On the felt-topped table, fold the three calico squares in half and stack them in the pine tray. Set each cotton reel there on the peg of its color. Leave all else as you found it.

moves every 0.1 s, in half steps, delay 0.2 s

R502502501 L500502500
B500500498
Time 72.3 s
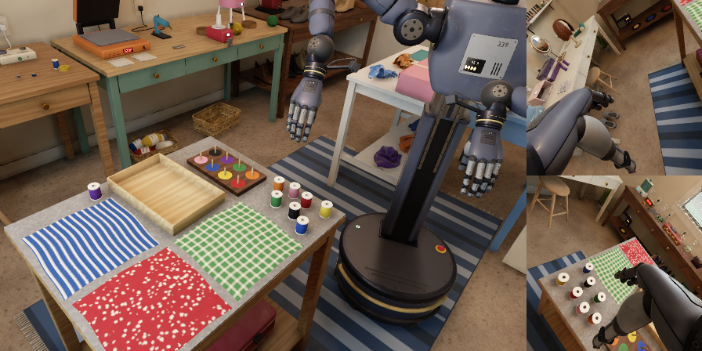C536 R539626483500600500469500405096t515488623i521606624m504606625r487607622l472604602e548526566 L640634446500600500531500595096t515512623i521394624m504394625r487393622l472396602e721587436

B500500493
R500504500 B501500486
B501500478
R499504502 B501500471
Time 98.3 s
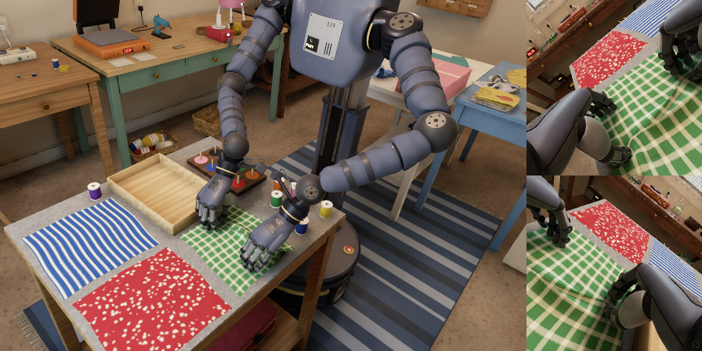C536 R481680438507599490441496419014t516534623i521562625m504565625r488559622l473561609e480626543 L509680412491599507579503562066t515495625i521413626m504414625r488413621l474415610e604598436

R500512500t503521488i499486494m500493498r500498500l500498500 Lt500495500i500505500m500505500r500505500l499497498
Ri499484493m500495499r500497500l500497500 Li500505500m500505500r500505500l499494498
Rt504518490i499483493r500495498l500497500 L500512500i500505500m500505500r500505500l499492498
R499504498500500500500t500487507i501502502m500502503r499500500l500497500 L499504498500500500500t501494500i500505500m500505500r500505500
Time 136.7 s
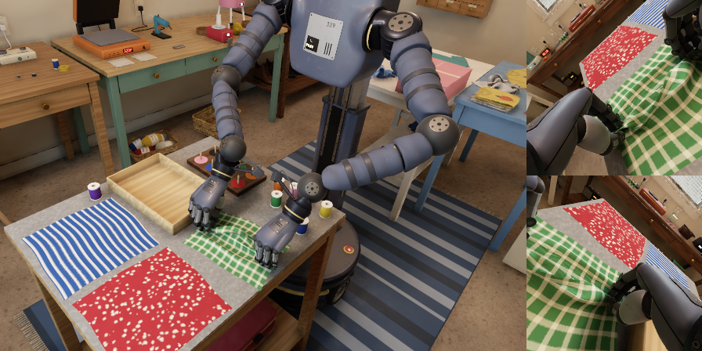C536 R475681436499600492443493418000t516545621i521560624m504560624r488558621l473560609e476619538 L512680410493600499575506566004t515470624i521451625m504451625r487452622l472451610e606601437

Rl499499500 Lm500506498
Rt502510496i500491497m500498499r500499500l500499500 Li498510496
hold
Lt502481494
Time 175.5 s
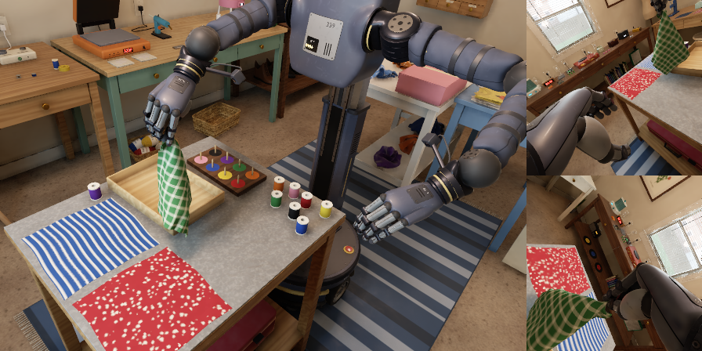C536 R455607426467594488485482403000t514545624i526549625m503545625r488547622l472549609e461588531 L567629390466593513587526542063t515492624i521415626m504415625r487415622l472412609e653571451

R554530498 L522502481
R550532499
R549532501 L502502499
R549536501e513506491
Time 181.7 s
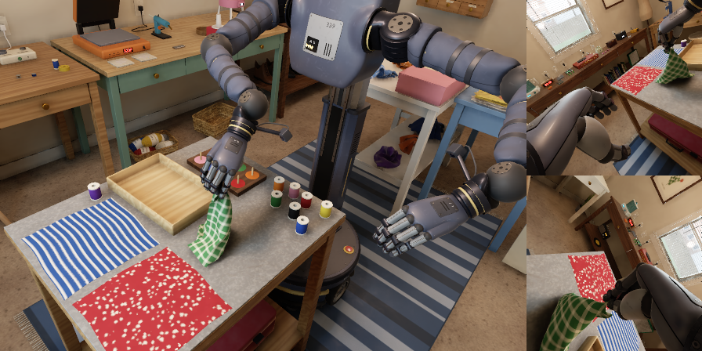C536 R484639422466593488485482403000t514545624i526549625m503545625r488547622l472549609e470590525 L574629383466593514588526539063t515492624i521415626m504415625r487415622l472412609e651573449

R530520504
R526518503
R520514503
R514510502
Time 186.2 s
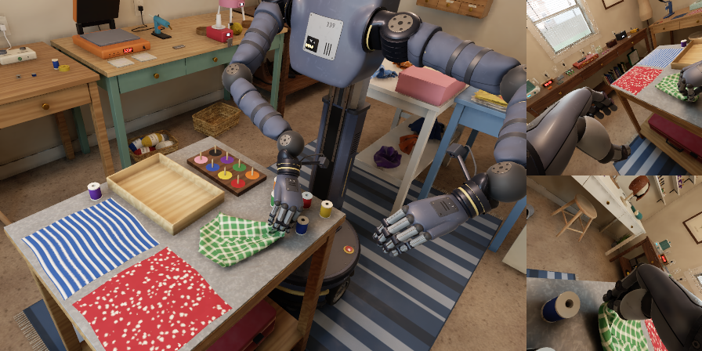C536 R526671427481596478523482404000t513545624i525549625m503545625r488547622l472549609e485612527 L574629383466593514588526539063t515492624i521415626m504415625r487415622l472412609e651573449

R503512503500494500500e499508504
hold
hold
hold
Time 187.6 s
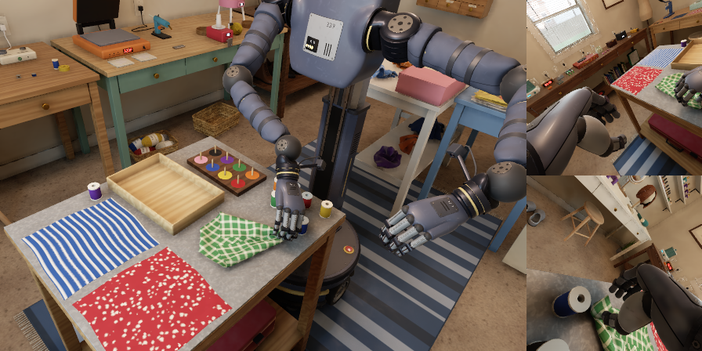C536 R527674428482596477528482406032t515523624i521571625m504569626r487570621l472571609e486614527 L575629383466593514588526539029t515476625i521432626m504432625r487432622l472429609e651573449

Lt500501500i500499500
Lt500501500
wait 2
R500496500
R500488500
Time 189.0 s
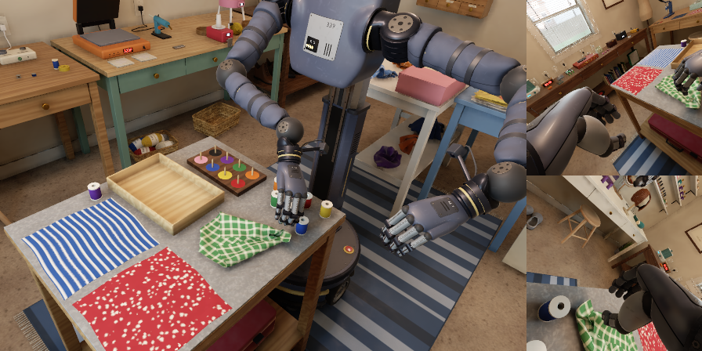C536 R526659429483596477526482405032t515523624i521570626m504570625r487571621l473573609e481609527 L575629383466593514588526539026t515474624i521433625m504433625r487432622l472430609e651573449

R445462558506522479500e434494546 L495504503
R439468564506524477500e435502555 L490506508499500498500
R439472564507526481500e442500555 L479508515497498495500
R442480561506524487500e451498551 L471510521497496495500
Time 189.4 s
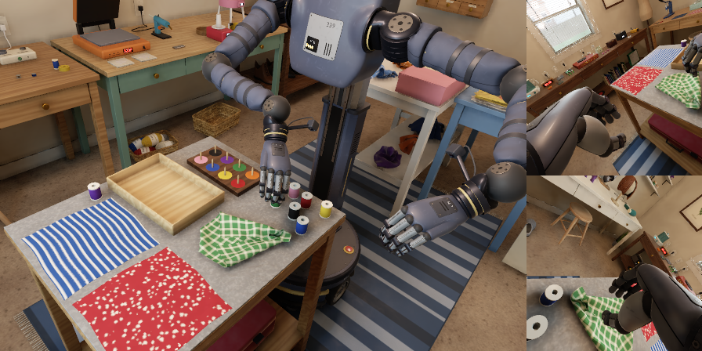C536 R515649441495598483508483402032t515523624i521570626m504570625r487571621l473573609e465608538 L574629384467593514588526539026t515474624i521433625m504433625r487432622l472430609e651573449

R446482556504522493500 L464512527496494493500
R446484554503520495500 L456516532496492491500
R446486554505520497500 L449516534496492491500
R446488554505520497500 L449518534496492491500
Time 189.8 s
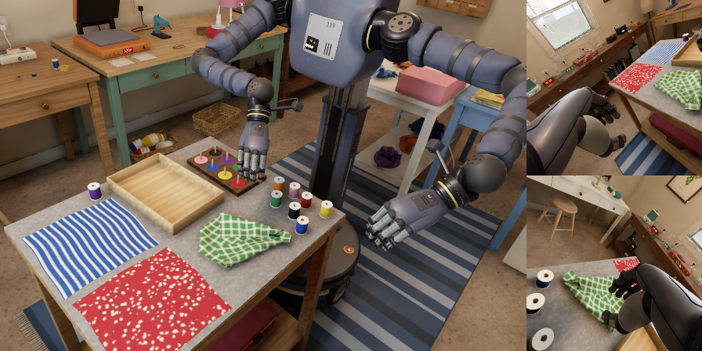C536 R505644452500599486492486401032t515523624i521570626m504570625r487571621l473573609e458608546 L567631388471595510588523541026t515474624i521433625m504433625r487432622l472430609e651572450

R447488552503520497500 L449518534494492490500
R444488553502520499500e466486549 L449518534494492490500
R444490553502520499500e468484549 L451516534496492491500
R442492553502518499500e469484552 L451516534496492491500
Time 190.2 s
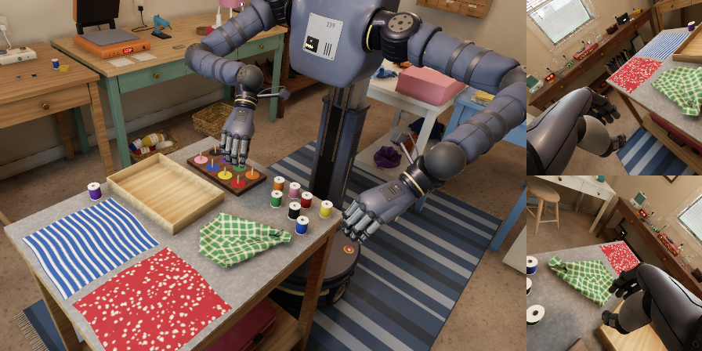C536 R493641464500599488477488403032t515523624i521570626m504570625r487571621l473573609e451608557 L557635396477597506587518546026t515474624i521433625m504433625r487432622l472430609e650573449

R445494551502518499500 L449518534495492488500e478506482
R450496547502516499500 L449518534495492488500
R456498540502514499500 L452516531496492491500
R464500532502510501500 L459516528496492493500
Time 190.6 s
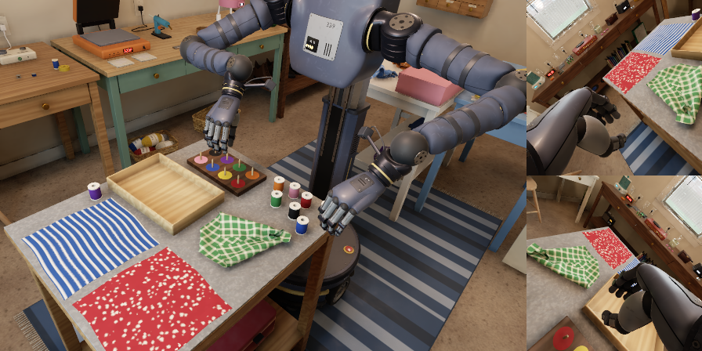C536 R481639476500599489464490407032t515523624i521570626m504570625r487571621l473573609e445606569 L546638403485599501586513550026t515474624i521433625m504433625r487432622l472430609e646575446

R472502526502508501500 L469512523495494495500
R478502519500506500500 L477510515497496495500
R486502513500504500500 L485506508
hold
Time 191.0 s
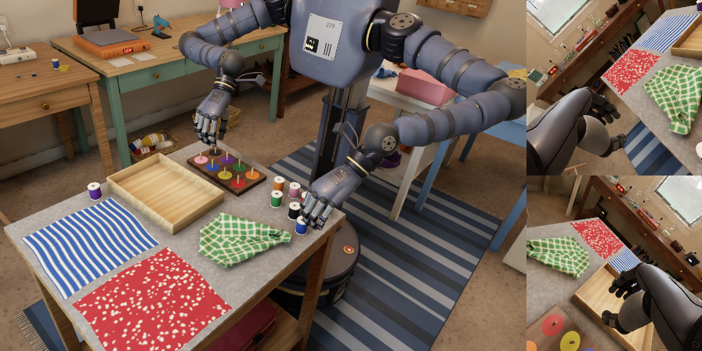C536 R474639482499600490457491410032t515523624i521570626m504570625r487571621l473573609e443605577 L538641409490599498584510554026t515474624i521433625m504433625r487432622l472430609e640578442

hold
R500502500
hold
L496504501501500498500t500496500i500504500m500505500r500505500l500505500
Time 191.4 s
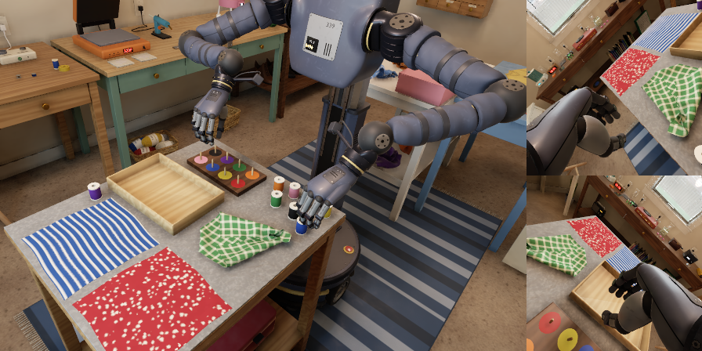C536 R473639484499600490456491411032t515523624i521570626m504570625r487571621l473573609e442605580 L537641409490600498583509554026t515474624i521433625m504433625r487432622l472430609e639579442

L487506503501500496500
L477506502500500494500t500496500i500504500
L466508501498500493500i500501500m500501500l500502500
L458512503498500491500t500492498i500504499m500502499
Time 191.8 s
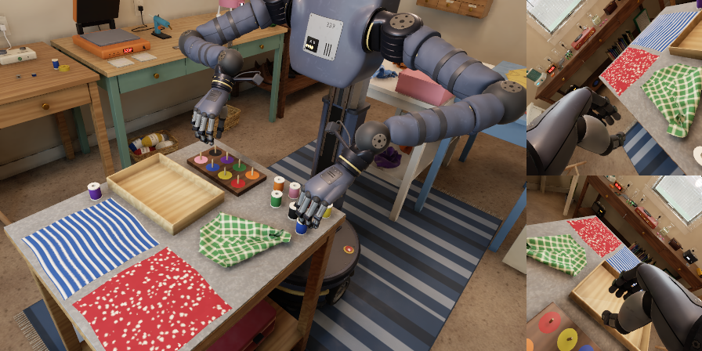C536 R472638484499600490456491411032t515523624i521570626m504570625r487571621l473573609e442605580 L536641409492600498584507554019t515471624i521436625m504437625r487437622l472434609e637580441

L451514503499500489500t500499500i500501500m500501500
L445518504499500487500t500494498i500504499m500502499
L440522507499500487500t500501500i500499500m500499500
L440526509499500487500t500503501i500499501e422514481
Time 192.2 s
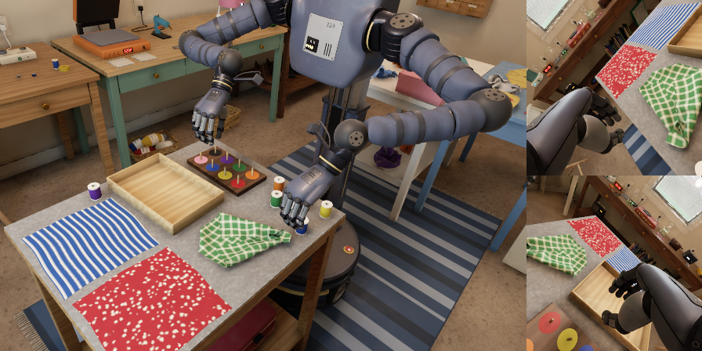C536 R473638484499600490456491411032t515523624i521570626m504570625r487571621l473573609e442605580 L525644410501600497584501554012t515466623i521439625m504439625r487437622l472435609e624585436

L442528507499500487500e426508484
L446530508499500487500
L449534511499498489500m500500501
L451534512498500491500
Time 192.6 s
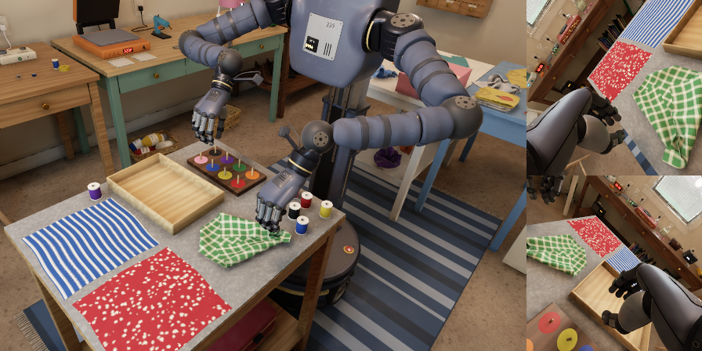C536 R472639484499600490456491411032t515523624i521570626m504570625r487571621l473573609e442605580 L513650412511599497584493554015t515469624i521438626m504438625r487437622l472436609e608588433

L454536510498500491500
L458536511500500494500
L459538512499500496500
L462540510499500496500
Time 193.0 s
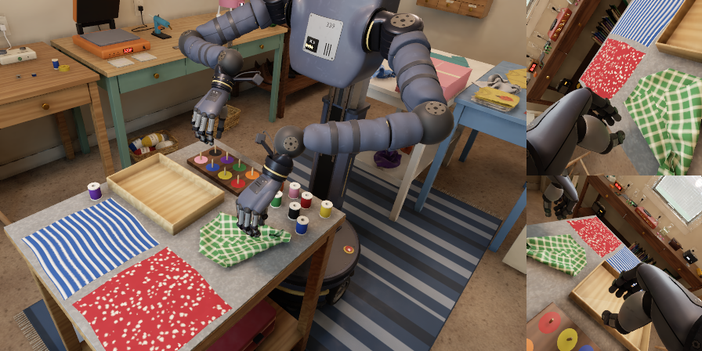C536 R472638484499600490456491411032t515523624i521570626m504570625r487571621l473573609e442605580 L504656414517599497583488555016t515469624i521438626m504438626r487437622l472436609e597591433

L464542511
L468542512
L470542513498500499500
L474544514
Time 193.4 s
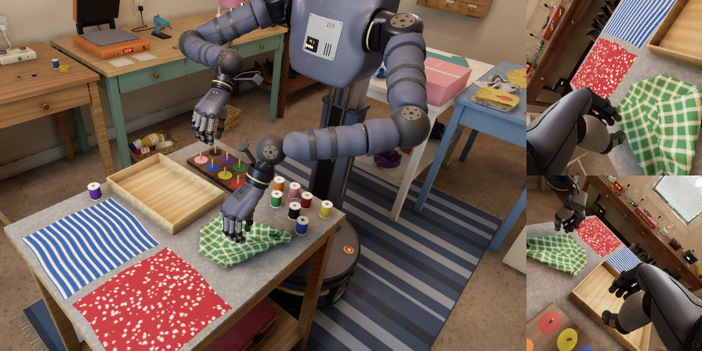C536 R472639484499600490456491411032t515523624i521570626m504570625r487571621l473573609e442605580 L496665416519598497582486555016t515469624i521438626m504438626r487437622l472436609e587596435

L479546517500500500500
L486542515e481510509
L494538509
L497530503
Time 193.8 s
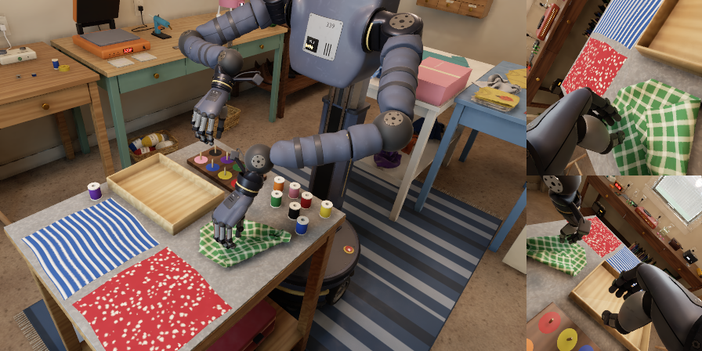C536 R472639484499600490456491411032t515523624i521570626m504570625r487571621l473573609e442605580 L491674420520598496582485555016t515469624i521438626m504438626r487437622l472436609e580601439

L500524500
L500514500
L500508500
hold
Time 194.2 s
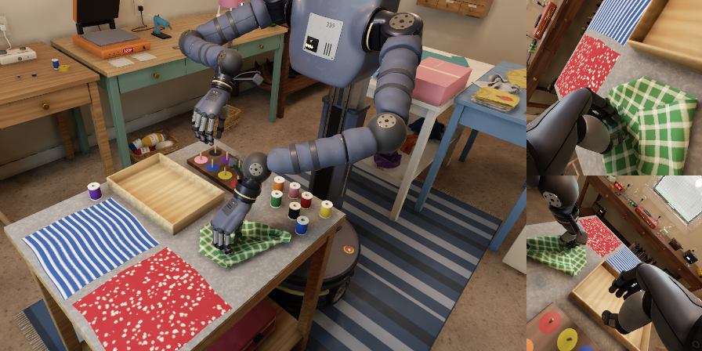C536 R472639484499600490456491411032t515523624i521570626m504570625r487571621l473573609e442605580 L490679420520598496582486555016t515469624i521438626m504438626r487437622l472436609e578603440

Li500499500
hold
L502504499
L505504495i500499500
L506504491
L510504486
L513502481i500499500
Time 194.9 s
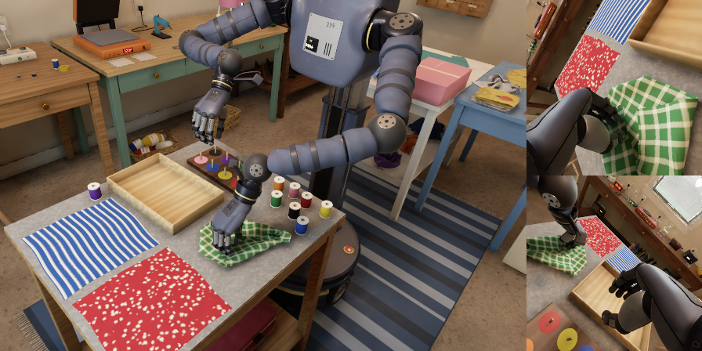C536 R472639484499600490456491411032t515523624i521570626m504570625r487571621l473573609e442605580 L491679420519598496582486555016t515469624i521438625m504438626r487437622l472436609e578604440

L516502478
L519502476
L519502476i500499500
L517502476
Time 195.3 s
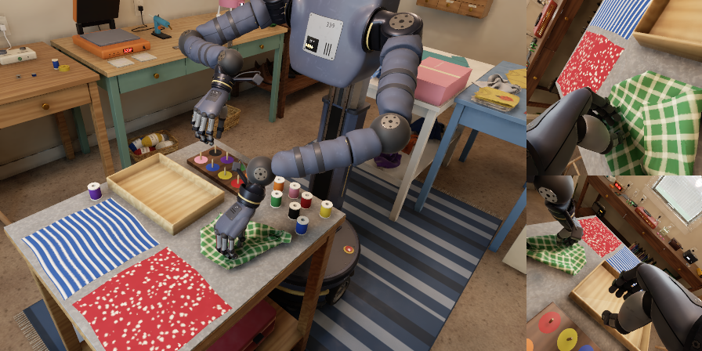C536 R472639484499600490456491411032t515523624i521570626m504570625r487571621l473573609e442605580 L493679416519598496582486555016t515469624i521438625m504438626r487437622l472436609e580603440

L517502476
L517502476
L516502478
L517502476
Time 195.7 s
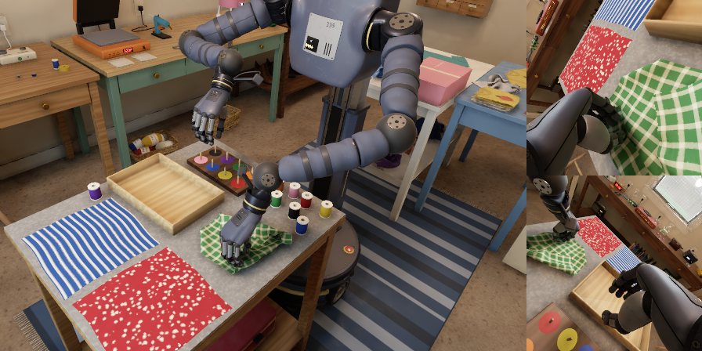C536 R472639484499600490456491411032t515523624i521570626m504570625r487571621l473573609e442605580 L498679411519598496582486555016t515469624i521437625m504438626r487437622l472436609e584602438

L519502476
L516504478
L513504481i500501500
L510502484e508488494
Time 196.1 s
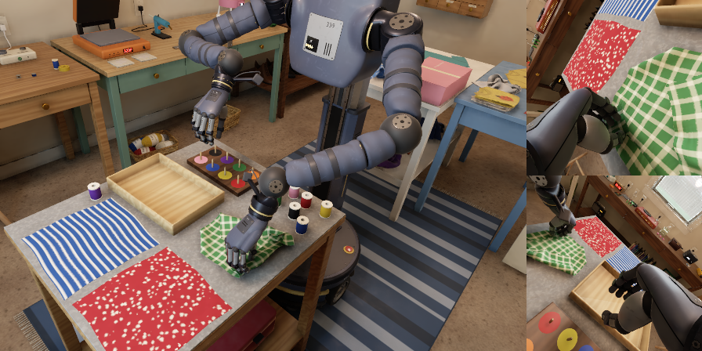C536 R472639484499600490456491411032t515523624i521570626m504570625r487571621l473573609e442605580 L501679405519598496582486555016t515469624i521437625m504438626r487437622l472436609e586602438

L509502488500502500500e506488493
L506502491
hold
Lm499499499
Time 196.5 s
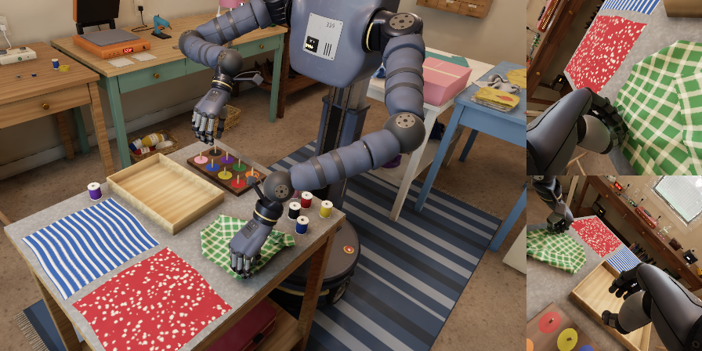C536 R472639484499600490456491411032t515523624i521570626m504570625r487571621l473573609e442605580 L503679403519598496583486554016t515469624i521438625m504438626r487437622l472436609e587601437

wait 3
Lm501500501
Rt500505500i500494500m500495500r500496500l500496500
L501502496
Ri500493500m500495500r500496500l500495500 L504502493
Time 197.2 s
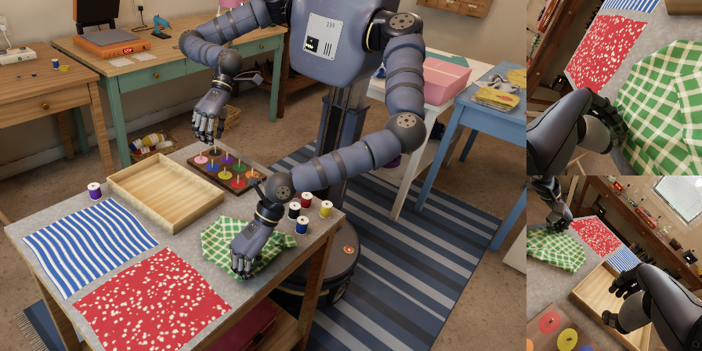C536 R472639484499600490456491411032t515523624i521570626m504570625r487571621l473573609e442605580 L504679402519598496583486554016t515469624i521438625m504438625r487437622l472436609e587601437

Rt500504501m500496500r500496500l500495500 L506502491
Rt500503501r500496500 L507502489
Rt500503499i500497499 L508502486
R501504496t500502500i500500499 L510502484
